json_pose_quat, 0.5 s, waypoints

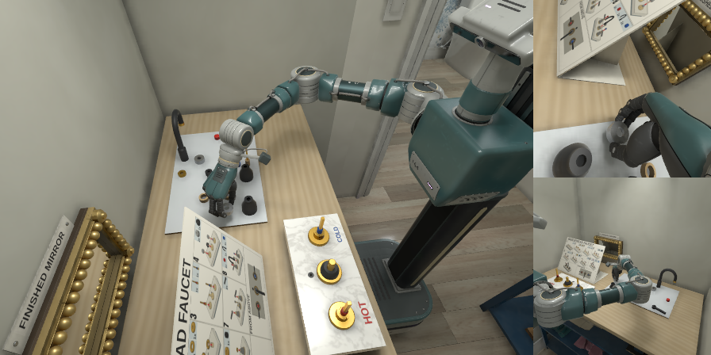R 639 -41 60, 1 1 -100, 62 79 1, 30, tips 15 25 124, 24 70 125, 6 69 125, -10 41 57, -21 41 52. Base. Camera 566 456 717, -7 -67 -74, -99 12 -2
{"arm": {"position": [0.639, -0.041, 0.060], "rotation": [0.000, 0.327, 0.945, 0.007], "gripper": 0.030, "thumb": [0.015, 0.025, 0.124], "index": [0.024, 0.070, 0.125], "middle": [0.006, 0.069, 0.125], "ring": [-0.010, 0.041, 0.057], "little": [-0.021, 0.041, 0.052]}, "base": [0.000, 0.000, 0.000]}

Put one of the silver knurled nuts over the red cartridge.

{"arm": {"position": [0.585, 0.039, 0.126], "rotation": [0.002, 0.228, 0.974, 0.004], "gripper": 0.015, "thumb": [0.016, 0.036, 0.122], "index": [0.023, 0.064, 0.124], "middle": [0.006, 0.063, 0.124], "ring": [-0.010, 0.043, 0.056]}}
